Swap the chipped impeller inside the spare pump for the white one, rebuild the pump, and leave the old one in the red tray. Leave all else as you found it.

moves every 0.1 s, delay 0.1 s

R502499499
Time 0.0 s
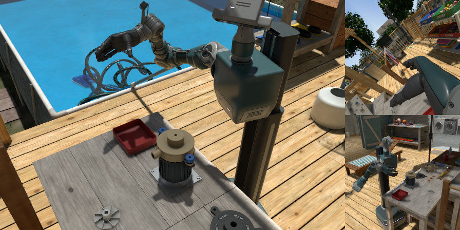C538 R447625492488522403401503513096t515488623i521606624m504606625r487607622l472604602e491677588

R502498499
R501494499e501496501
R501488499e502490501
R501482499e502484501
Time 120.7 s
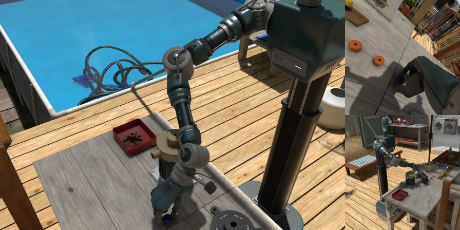C538 R494711388500600500418500443013t515527624i516567625m506543574r490540566l479539559e504627477

Rt501519495i502481494m500500497r500500497l500500497
Rt502520494i503481493m500500497r500500497l501500497
R501494500t502520494i503480493m500500497r500500497l501500498
R502483500m500500497r500500497l501501498
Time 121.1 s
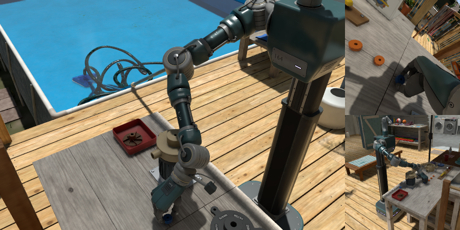C538 R494711388500600500418500443010t515529624i515564625m506543571r490540563l479539557e504627477

R503468503i503481494m500500497r500500497l500500498e490482505
R506457507m500500497r500500497l500500498e486474510
R509452514e484472516
R514453520m500500497r500501497l500501498e484473521
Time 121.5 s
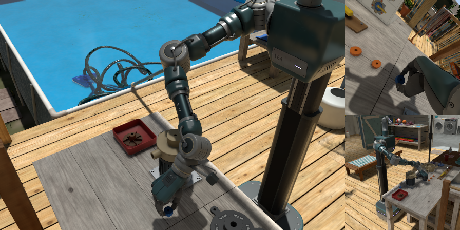C538 R495700389499600500417499444010t515529624i515564625m506543568r490540560l479540554e501621480

R517456526
R520460530m500500497l500501498
R522464534
R524467536m500501498r499501499l500501499e491483526
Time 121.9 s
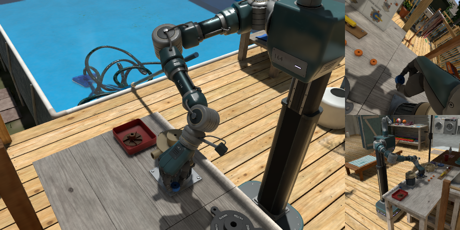C538 R501682399499600499417499444010t515529624i515564625m506543564r490541557l479541552e495611489

R523471534e493482522
R521477530
R516486523
R510497514
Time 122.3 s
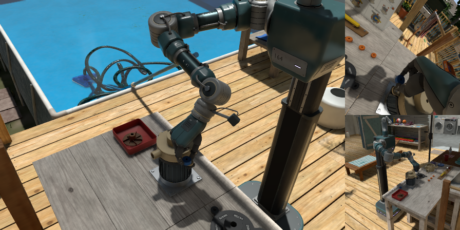C538 R510670413499600499417499444010t515529624i515564625m506544563r490542556l478542551e492605499

R505503506
hold
hold
hold
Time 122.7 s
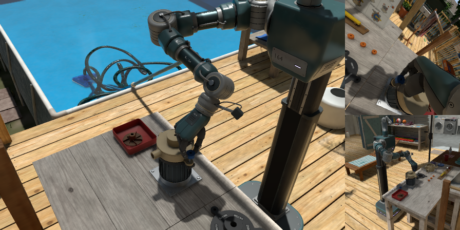C538 R512670417500600500417500444010t515529624i515564625m506544562r490542556l478542551e491605502

R501503501
R500507502
R500508502
R500506501
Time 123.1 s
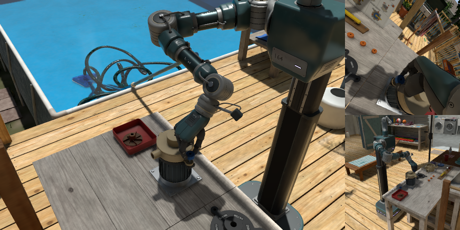C538 R511672417500600500417500444010t515529624i515564625m506544562r490542556l478542551e491606502

R500503500
R500502500
R500501500
R500501501
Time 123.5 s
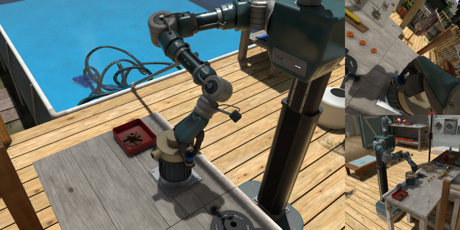C538 R511673417500600500417500444010t515529624i515564625m506544562r490542556l478542551e491606502

R501501501
R503501501
hold
R503500499
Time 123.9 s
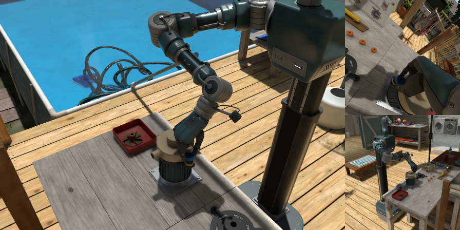C538 R511674418500600500417500444010t515529624i515564625m506544562r490542556l478542551e491607503

R502500498
R501500497
R501501499
R501502500
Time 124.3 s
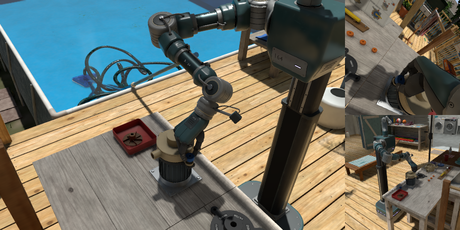C538 R511674417500600500417500444010t515529624i515564625m506544562r490542556l478542551e491607502

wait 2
R501499500
hold
R501500500t503524492i504478492m500501500r500501499
R501501500t503526490i505476490
R501502500t502521493i503481493r500501500
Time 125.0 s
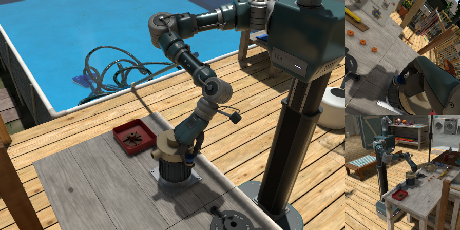C538 R511674417500600500417500444010t515528624i515563625m506545562r490542556l478542551e491608502

R503502499t500507498i499493498m500499500r500500501
R505502498t498499500i496501500r500499500
R504501499t499498500i499501500
R505501499t500498500i499502500
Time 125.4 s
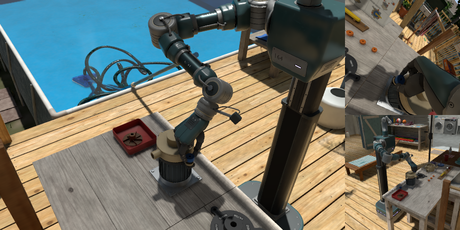C538 R511675417500600500417499444012t515528624i516565625m506544562r490542556l478542551e492608502

R509500493t500498500i499502500
R514500487t500495500i500505500m500500502r500500502l500499501e503501482
R522500492t500494500i500506499m500499506r500500504e503500482
R525500502i500505500m500498507r500499503l501498505
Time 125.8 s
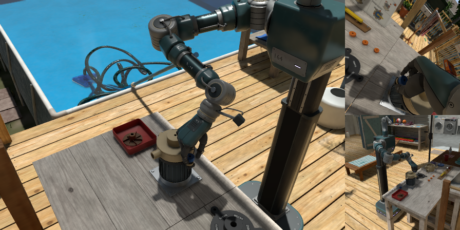C538 R514675415500600500417500444017t515525624i515569626m506544563r490542556l478541551e492608498

R516500511m500499507r500499506l501499504
R501500514m500501506l501498504
R490500515m500501504r500499504l500500504
R487500514r500500502l500500504
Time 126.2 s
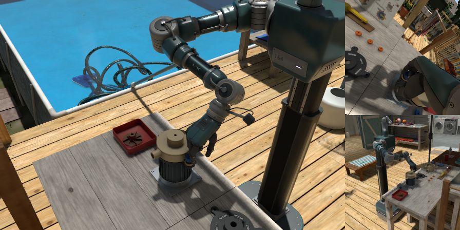C538 R520675418500600500417499444023t515520624i515574625m506543572r490541563l479539556e492609498

R483500516m500500501r500500502l500500502
R479500517
R468501505i494501499e498493511
R460501493i492495499e499493500
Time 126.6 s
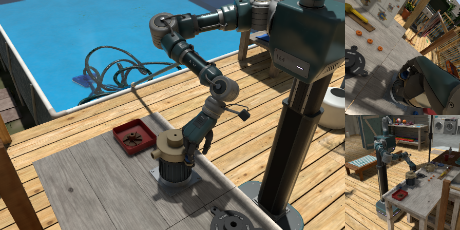C538 R517675419501600499420500441025t515520624i521578626m506543574r490540565l478539559e491608504

R479499482i497494499e500497489
R499499481t499504500i501497500e502500482
R509499482t498517498i502488498m500500498r500500499l501500499
R511499481t504528494i504478494m500500497r500500497l501500497
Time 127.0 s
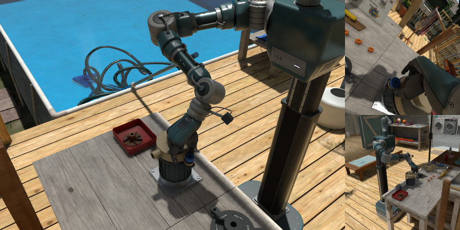C538 R507675416500600500417500444028t511515624i515572625m506543574r490540566l478539559e491606502

R511499480t508533492i503477492m500500497
R512499482t508506500i499512502m500500502r500500502l500500502
R521499500t503499501m500500502r500500502l500500502
R535500520t500487503m500500502r500500502e501505500
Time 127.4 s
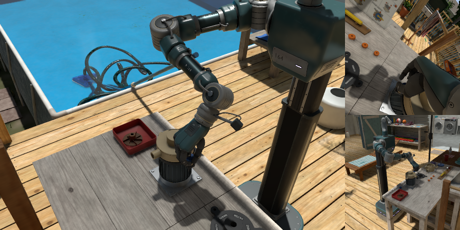C538 R512675409500600500417500444007t516531622i516562623m507543573r490540565l479539558e493608495

R527499526t499494501m500500501r500500501l500500501e498500508
R508499520e497498513
R491499514
R487501513
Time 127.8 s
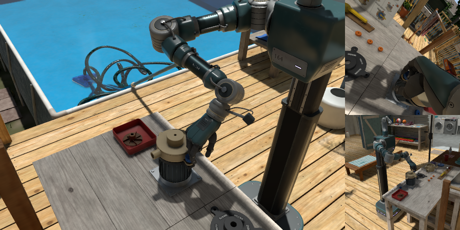C538 R520675418500600499417499444022t516521624i516573625m507543574r490540566l479539560e492608498

R483501517
R478501518i497502501
R467501506i495502501
R458502492i492500500e499493500
